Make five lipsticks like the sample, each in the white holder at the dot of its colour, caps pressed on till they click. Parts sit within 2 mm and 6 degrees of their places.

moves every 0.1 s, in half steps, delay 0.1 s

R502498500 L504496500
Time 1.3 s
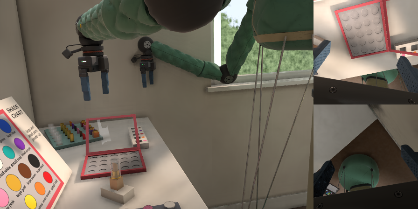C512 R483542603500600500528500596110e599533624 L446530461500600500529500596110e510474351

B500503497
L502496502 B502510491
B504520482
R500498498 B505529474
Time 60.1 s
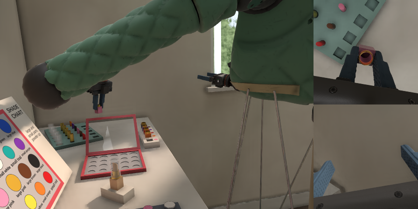C512 R560533616421483558559499580110e698467621 L427557543478596515558500581024e429513410

L583458433498464500500e506512481
L583460433498466500500e506512483
L587466432500464498500e508516485
L589472432500464498500e501500488
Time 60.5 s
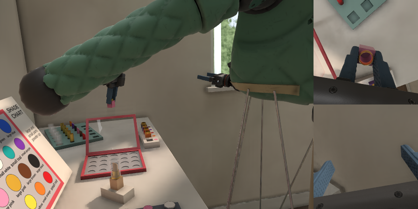C512 R560533617421483558559499580110e698467621 L445548529475596509535500594024e431515403

L589478430498464500500e485468490
L587490430498466500500e474442495
L587508432498466498500e474442497
L587524432498464498500e477446503
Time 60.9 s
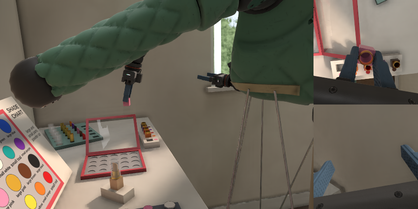C512 R560533616421483558560499580110e698467621 L464545514473596502509500600024e428509399

L580546435498464498500e490478503
L571566444500466498500e510524501
L553582458500480498500e521550492
L538588470e522550488
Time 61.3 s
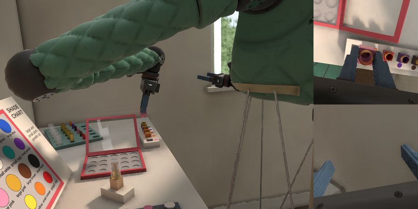C512 R560533617421483558559499580110e698467621 L481557502474597496483500599024e427505398

L518570484e517534492
L507552493e512524497
L502526498e506512501
hold
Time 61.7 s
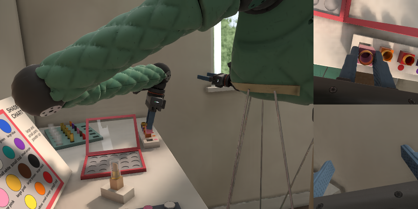C512 R560533616421483558559499580110e698467621 L484572499475597495482500598024e431513396

hold
hold
L500510496
L500522496
L500526498
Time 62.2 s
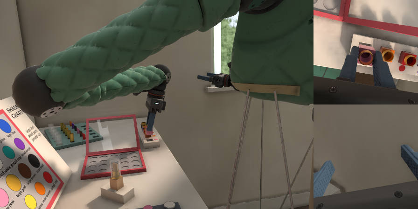C512 R560533617421483558559499580110e698467621 L484573499475597495483500598024e431514395

L500524498
L500520498
L500514498
hold
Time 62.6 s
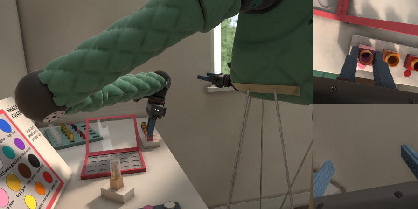C512 R560533617421483558559499580110e698467621 L484579499475597495483500598024e432517395

L500504496
hold
hold
L500508498
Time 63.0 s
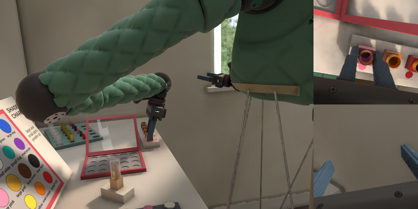C512 R560533617421483558560499580110e698467621 L484580499475597495483500598024e433517395

L500516498e501502506
Le499500506
L500502496500500500514
L500500496500500500509
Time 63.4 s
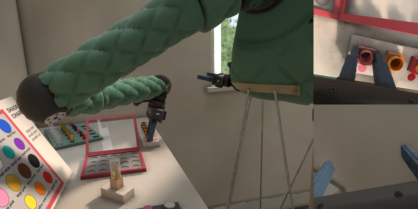C512 R560533616421483558559499580110e698467621 L484582499475597495483500598024e433518395

hold
hold
hold
hold
L500478498
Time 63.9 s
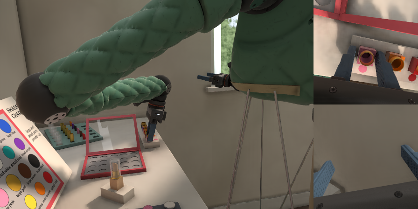C512 R560533617421483558559499580110e698467621 L484582499475597495483500598033e433518395

L500456498500500500494
L500434500500500496500e485474506
L494420499501498494500e482464502
L480408498501500492500e481454492
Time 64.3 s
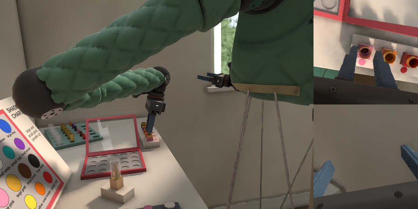C512 R560533617421483558560499580110e698467621 L484572499476597495482500598027e431515395

L462410497501500492500e480448481
L440424497501500492500e482448470
L422442499503500492500e486450462
L407462499503500492500
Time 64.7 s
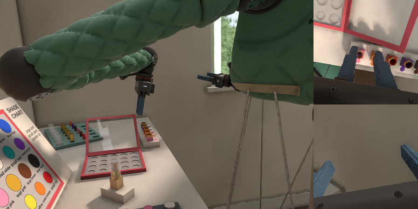C512 R560533616421483558559499580110e698467621 L474554499482598496483500598027e427504390

L402478498501500494500
L400486498501500494500
L401492500501500492500
L401494502501500492500e498478482
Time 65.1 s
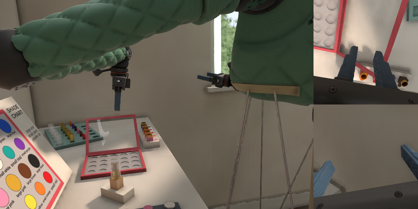C512 R560533616421483558559499580110e697467621 L452550499488599497482501598027e426496380

L401498504503500494500e497480490
L398502508503500494500e498490500
L400510512503500494500e497498510
L405518521503500494500e495504524
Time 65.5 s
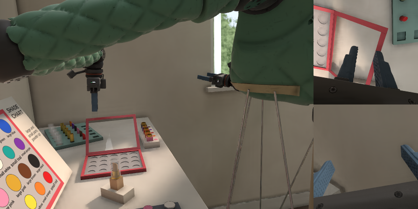C512 R560533617421483558560499580110e698467621 L430550501494600498483501598027e426492376

L410528527501500494500e494510536
L419538535501500492500e494518548
L429550538503500494500e496524554
L439562535
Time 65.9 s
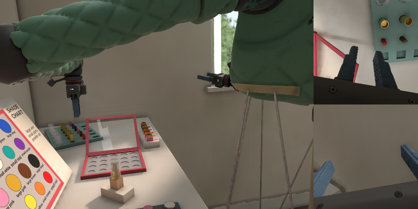C512 R560533617421483558560499580110e697467621 L410558508500600499483501598027e425493382

L452568526
L474558515
L491542505
L500522500
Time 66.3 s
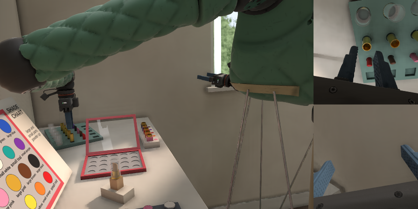C512 R560533617421483558559499580110e697466622 L401571514500600500482500598027e425499390

L502504498500500500500
hold
hold
hold
hold
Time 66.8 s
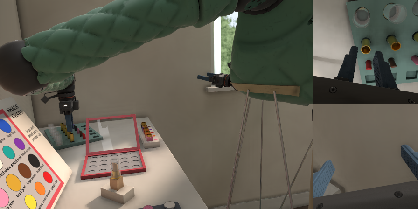C512 R560533617421483558559499580110e697466621 L401573514500600500483501598027e426500391

L500512496
L502526496
L502526498
L500518498
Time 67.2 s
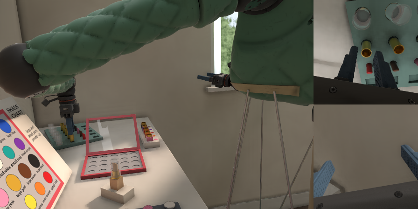C512 R560533616421483558560499580110e697466622 L401577514500600499483501598027e426502391

L500510498
hold
hold
L500496496500500500483
hold
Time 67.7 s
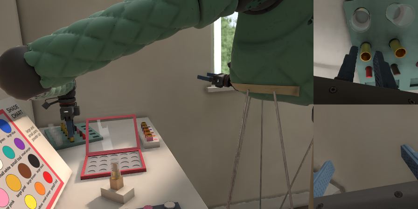C512 R560533617421483558559499580110e697466622 L401579514500600499482501598027e427503392

hold
hold
L500496498
L500486498e497492510
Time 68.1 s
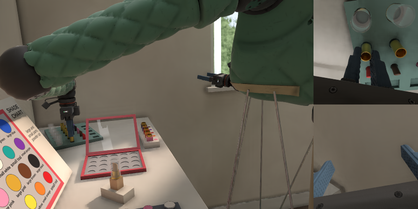C512 R560533617421483558559499580110e697466622 L401579514500600499482501598016e427503392

L500472498502500500494
L500452498
L500438496
L500442498
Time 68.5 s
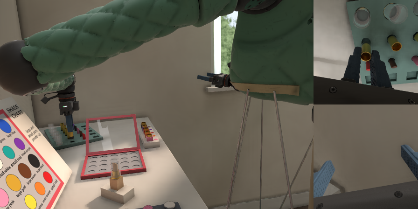C512 R560533617421483558559499580110e697467621 L401572514500600500482500598016e426500391

L502458498
L500478498
hold
hold
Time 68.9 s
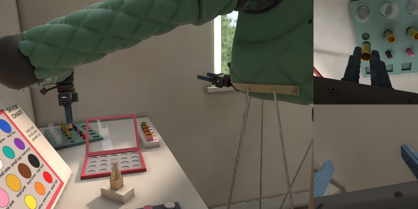C512 R560533617421483558559499580110e698467621 L401565514500600500482500598016e425497390

hold
L504474497
L509450495498500500500e491476507
L523428495
L539414491
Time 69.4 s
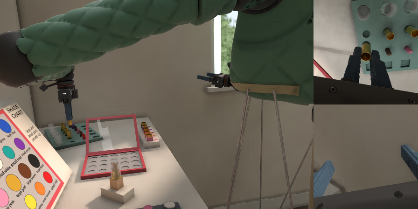C512 R560533617421483558559499580110e697466621 L402560514500600500482500598016e424494389

L558414487
L570424484
L581442482
L591458481e498490496
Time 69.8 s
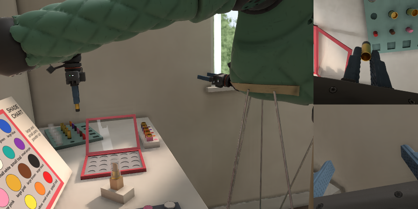C512 R560533616421483558559499580110e697466621 L414542512500600499483501598016e423489386

L599478482498500498500
L601492482
L603504480
L601514478
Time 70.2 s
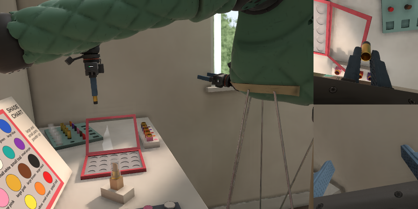C512 R560533617421483558559499580110e697467621 L435536508500600499483501598016e423488383

L603522478e505520509
L601526480498500498500
L599530482
L597534481
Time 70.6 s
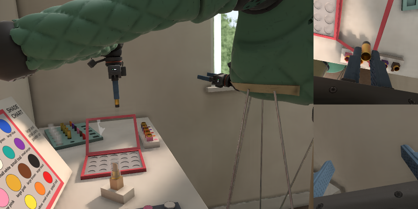C512 R560533616421483558559499580110e698467621 L457541504500600498482502598016e425492383

L593542481
L585550482e510538521
L572564485
L550568488500500500500
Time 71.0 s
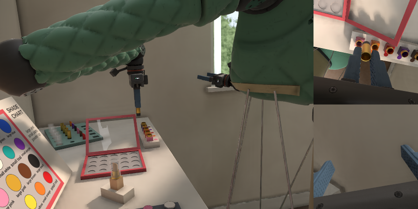C512 R560533617421483558559499580110e698467621 L478551501501600498482503598016e427501387

L529562491
L513544495
L504520497
hold
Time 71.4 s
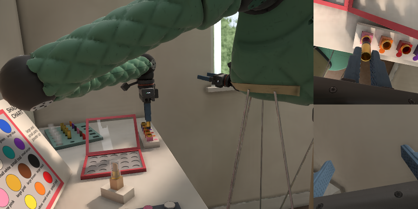C512 R560533617421483558559499580110e697467621 L485564499501600497482503598016e430509387

hold
L498508498
L498518498
L500518498
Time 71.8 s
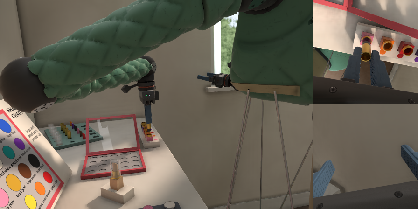C512 R560533617421483558559499580110e697467621 L485566499501600497482503598016e430510387

L500514498
L500518498
L500522498e502504504
L500524496
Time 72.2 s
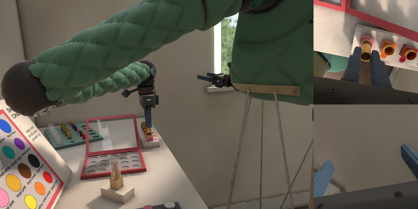C512 R560533617421483558559499580110e697467621 L485570499501600497482503598016e431512387

L500522496
L502520498
L500516498
L500508498
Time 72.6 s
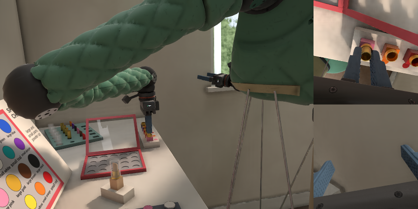C512 R560533617421483558559499580110e698467621 L485576499501600498482503598016e432513386

hold
hold
L500500498500500500515
L500500498500500500511
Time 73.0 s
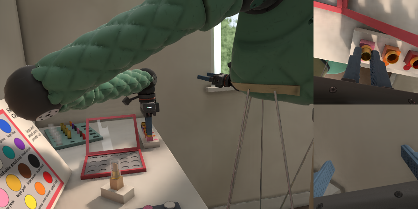C512 R560533617421483558559499580110e698467621 L485577499501600497482503598016e432514386

hold
hold
L500486496
L500466496
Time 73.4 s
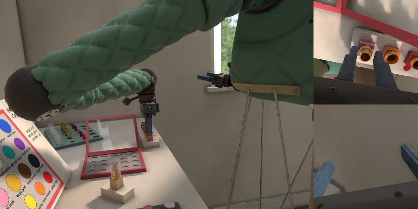C512 R560533617421483558560499580110e698467621 L485577499501600497482503598027e432514386

L492442501
L475420505500500502500e480460512
L452416510500500504500e476450511
L429426518499500506500e479452508
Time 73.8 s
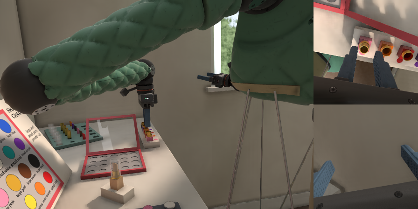C512 R560533616421483558560499580110e698467621 L482566500500600497482503598027e430508387

L413442524e483458506
L406454525502500504500e487464507
L402464524501500506500e489472507
L398472526499500506500e489474511
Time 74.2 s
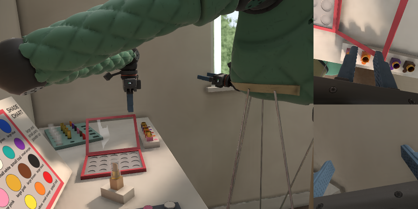C512 R560533617421483558559499580110e698467621 L464553505497600497482502598027e426499387

L398482528499500506500e490478515
L400494526501500506500e494486519
L398506526501500506500e494490517
L400516526
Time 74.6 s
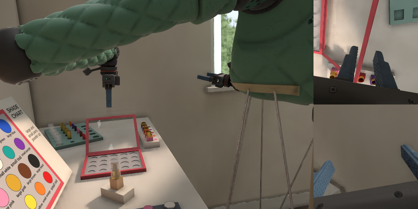C512 R560533617421483558560499580110e698467621 L442549512493600497482502598027e424494389

L402526526501500506500
L402538524
L406546525501500506500e498508536
L409550523501500506500
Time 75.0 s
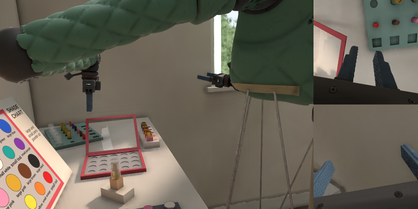C512 R560533617421483558560499580110e697467621 L420555518490599497482501598027e423494393

L411550523501500506500
L421552523
L438550517
L461542509
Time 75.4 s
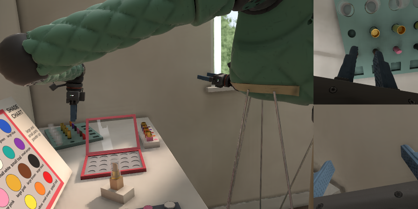C512 R560533617421483558560499580110e697467621 L400566523487599497482501598027e423497400

L482526502
L494512499
hold
hold
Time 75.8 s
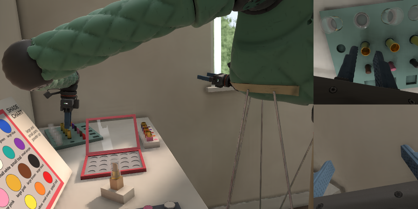C512 R560533617421483558559499580110e697466622 L394573525487599497482500598027e424499403

hold
hold
hold
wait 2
L500512498
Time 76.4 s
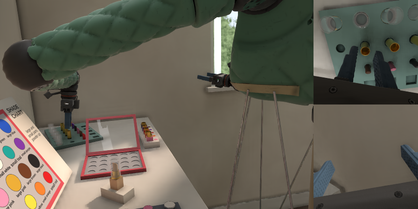C512 R560533617421483558560499580110e697466621 L394573525486599497482500598027e424499403

L500526498e502508518
L502528498e502508518
L502518498e504512515
L502508496
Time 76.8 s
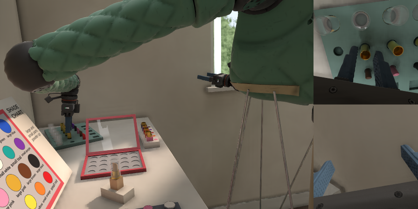C512 R560533617421483558559499580110e697466621 L394578525486599497482500598027e424500404

L500500496
hold
L500496498500500500483
hold
L500498498
